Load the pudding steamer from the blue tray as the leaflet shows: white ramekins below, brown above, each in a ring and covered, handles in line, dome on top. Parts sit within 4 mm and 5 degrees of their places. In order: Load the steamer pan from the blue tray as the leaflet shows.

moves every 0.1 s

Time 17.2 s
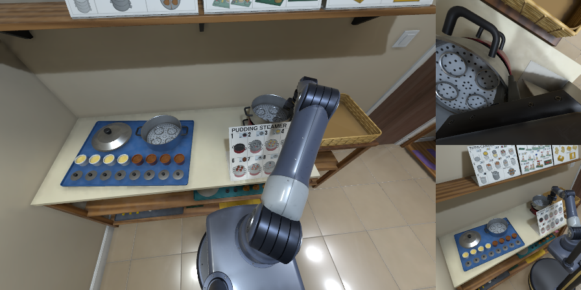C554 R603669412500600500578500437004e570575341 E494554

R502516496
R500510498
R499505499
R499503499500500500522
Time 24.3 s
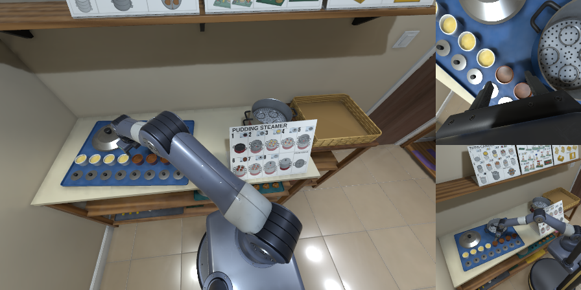C554 R394674369475596516552500585071e469579315 E494554

B501532500
B501544499
B501547499
B501542500
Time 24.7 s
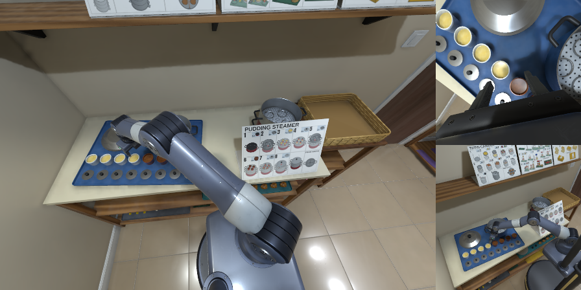C554 R394674369475596516552500585071e469579315 E494554

B501529500
hold
hold
hold
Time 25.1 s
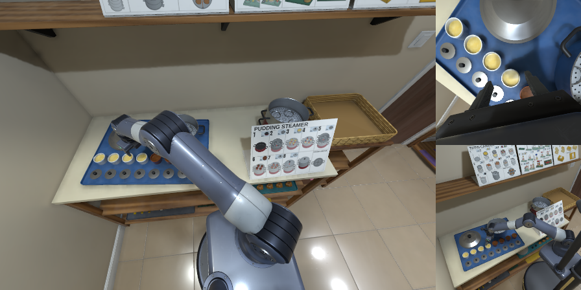C554 R394674369475596516552500585071e470578315 E494554

hold
hold
hold
hold
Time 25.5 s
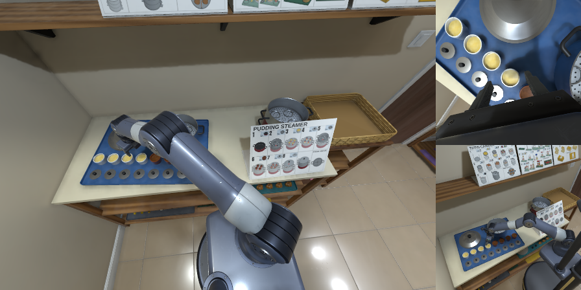C554 R394674369475596516552500585071e469579315 E494554

R501503499
R501509498
R500518498
R500526498
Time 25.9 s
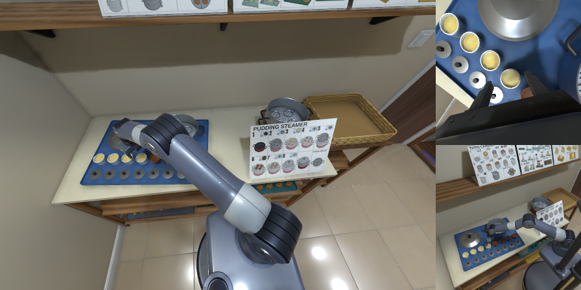C554 R394680369475596516552500585071e468581316 E494554

R500534498
R501536498
R501532499
R501523500
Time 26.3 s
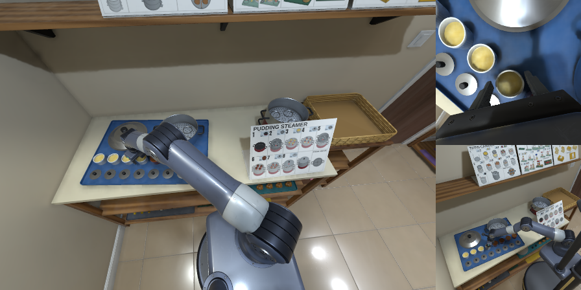C554 R393695368475596515552500585071e466591317 E494554

R501514499
R501508499
R501503499
hold
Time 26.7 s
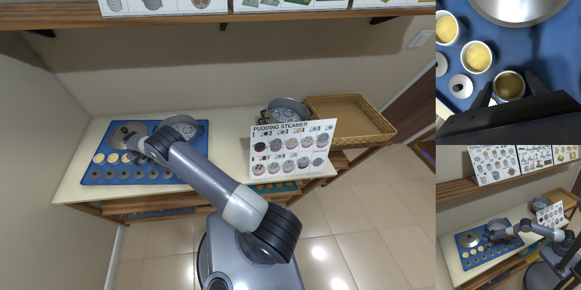C554 R394698368475596516552500585071e465594318 E494554

hold
R501498500500500500460
R501499500500500500460
R501499499500500501460
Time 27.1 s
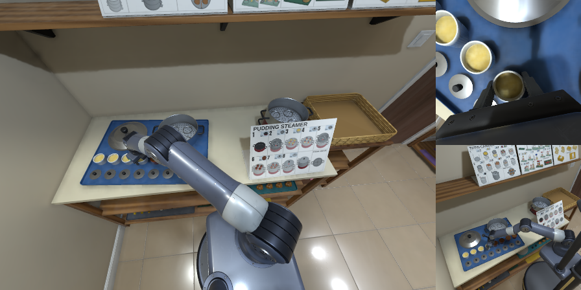C554 R394698368475596516552500585058e465594318 E494554

R500499499500500501460
R501499499500500500490
R501499499500500500490
R501499499500500500490
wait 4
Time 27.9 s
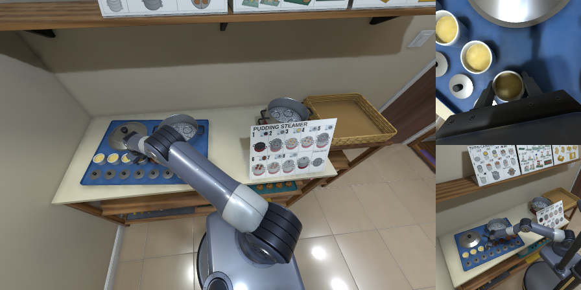C554 R393698368475596516552500585058e465594318 E494554

R501494500
R501487500
R501475500
R503466500500502500500
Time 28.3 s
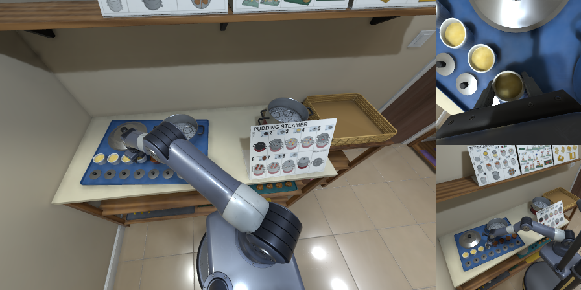C554 R394691368475596516552500585058e466590317 E494554

R509461501500505500500
R518463504500508500500
R531470508500511500500
R543477511500514500500
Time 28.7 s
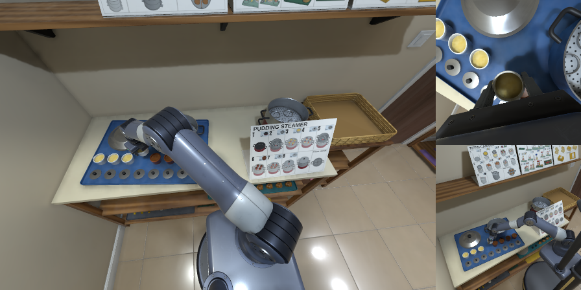C554 R404677371477595519564500577058e471576316 E494554

R550483513500516500500
R553486513500516499500
R554488513500516499500
R554490513500516500500
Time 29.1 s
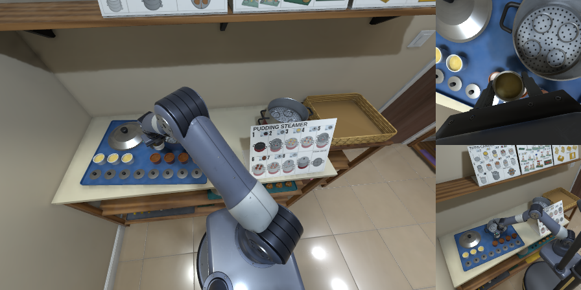C554 R426672377482595524581500559058e482563317 E494554

R555491514500516500500
R556492514500516500500
R555492513500516500500
R554492513500516499500
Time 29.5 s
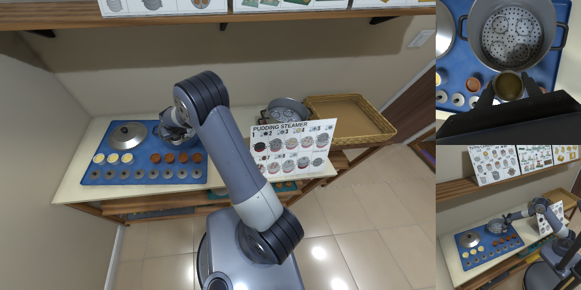C554 R450669383488595527592501538058e493555319 E494554

R554492513500516499500
R556492513500516500500
R555492513500515500500
R555492513500515499500
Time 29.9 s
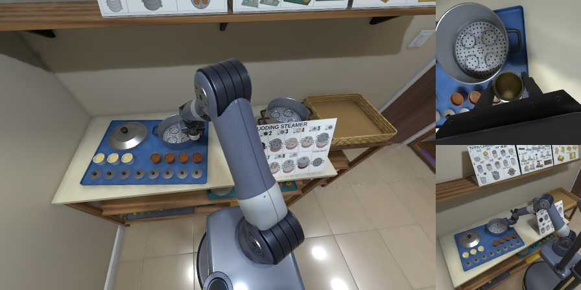C554 R473666389495596529599500516058e504549321 E494554

R555492513500516499500
R555491513500516500500
R555492513500516500500
R555492513500516500500
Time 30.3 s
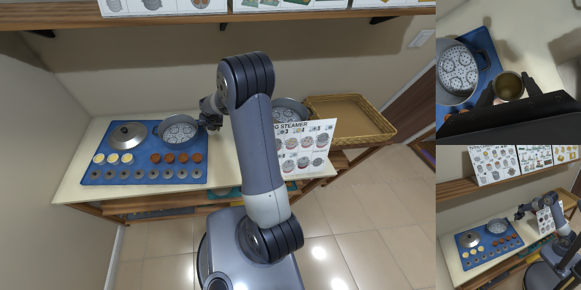C554 R497663395502596529600500491058e515546322 E494554

R555492512500516499500
R555493512500516499500
R554492513501516500500
R554492513500516500500
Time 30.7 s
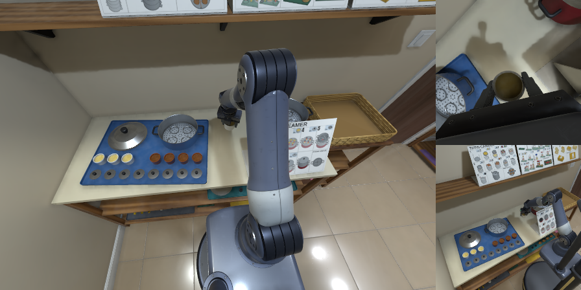C554 R521660401509596528595500468058e525545324 E494554

R554492512500516499500
R555492512500516499500
R554492512501515500500
R555493512500516500500
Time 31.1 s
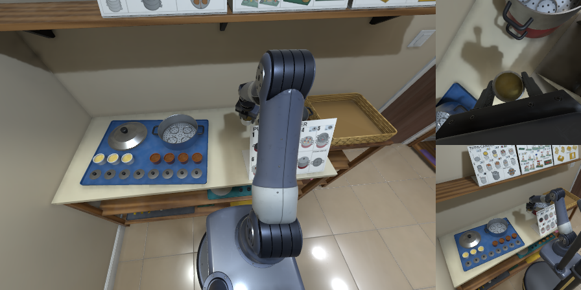C554 R544657406515596525584500446058e535546327 E494554

R555493512500516500500
R554492512500516499500
R554493512500516499500
R554494512501515500500
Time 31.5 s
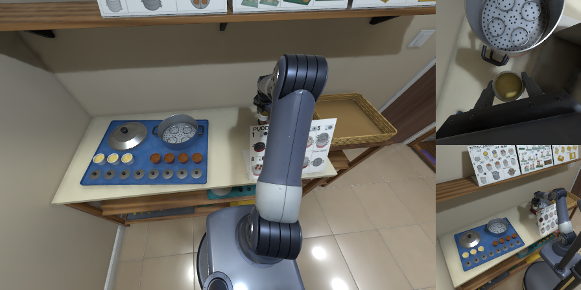C554 R568654412521596520569500427058e544550330 E494554

R555496512501516500500
R554497512500516499500
R554498512500516499500
R554499512500515500500
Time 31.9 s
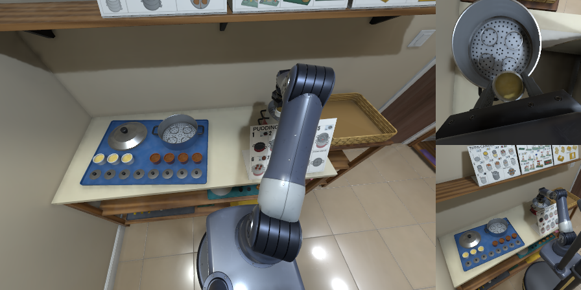C554 R592653417525596514549500413058e555558336 E494554

R553499511500515500500
R551499511501515499500
R546499510501514499500
R538499508500511500500
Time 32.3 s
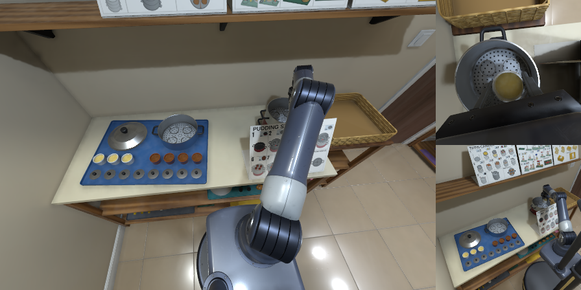C554 R613654422528596508529500404058e565572341 E494554

R525499505500507500500
R514499502501504499500
R506498500501502499500
hold
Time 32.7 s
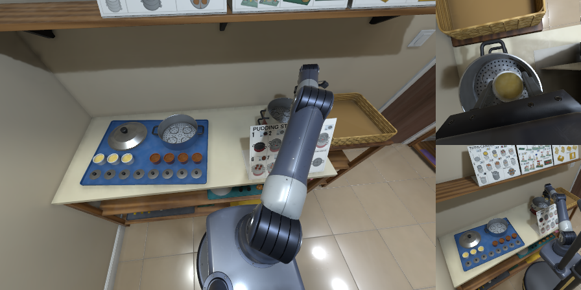C554 R619654423529596507524500403058e569579343 E494554

hold
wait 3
R498499499
hold
hold
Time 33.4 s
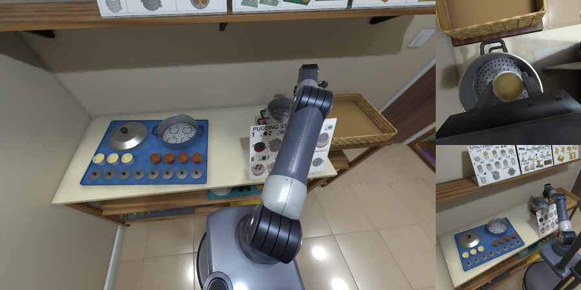C554 R618654424529596507524500403058e569579343 E494554

hold
R500503499
R500508499
R500517498
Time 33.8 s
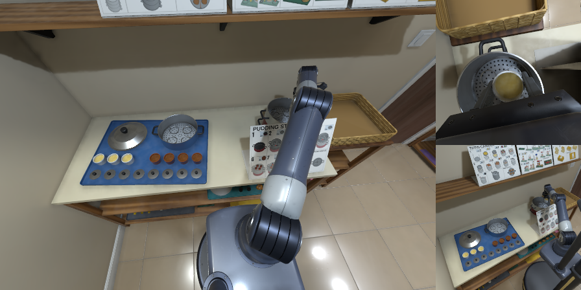C554 R618656424529596507524500403058e569579344 E494554

R501524497
R501532497
R500536498
R499533499
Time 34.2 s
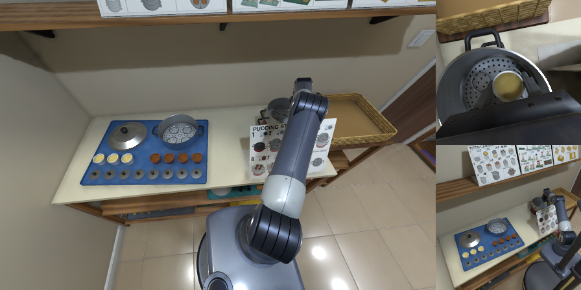C554 R619671423528596507524500403058e570585345 E494554

R499525499
R500516498
R500510499
R500506499
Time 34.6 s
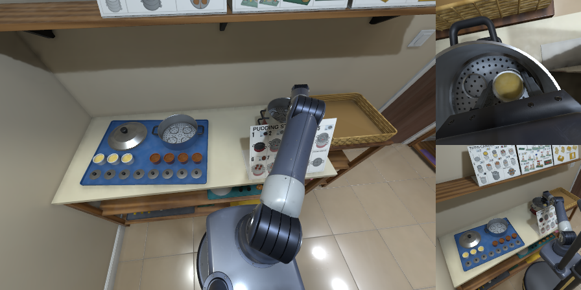C554 R619678423529596507524500403058e571589347 E494554

R499503499500500500512
hold
hold
R500499499
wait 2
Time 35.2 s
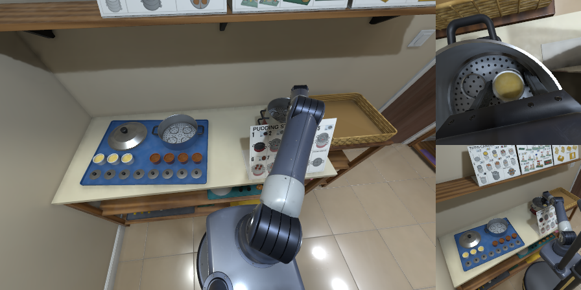C554 R619679423529596507524500403070e571590347 E494554

hold
R500494499
R500487499
R499476499
R499467499
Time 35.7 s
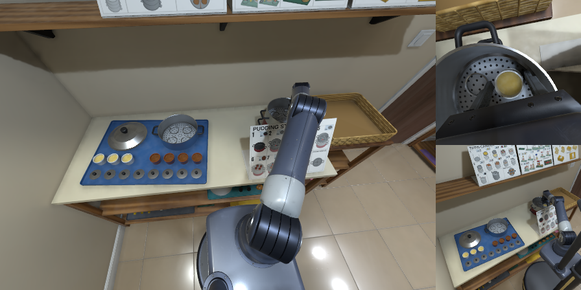C554 R619674423529596507524500403070e570587346 E494554

R498459499500498500500
R494457498500496500500
R485464496500494500500
R476476494500491500500
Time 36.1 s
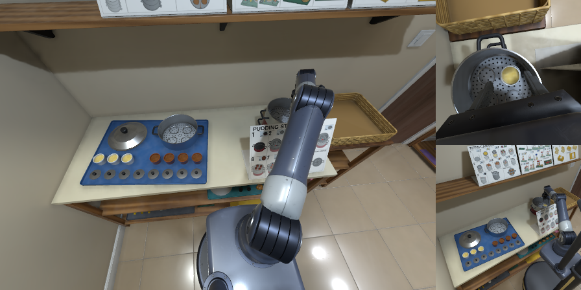C554 R615657422528596509529500404070e568576342 E494554

R464488491499487500500
R453496489499485500500
R447500487500485500500
R447502486500485500500
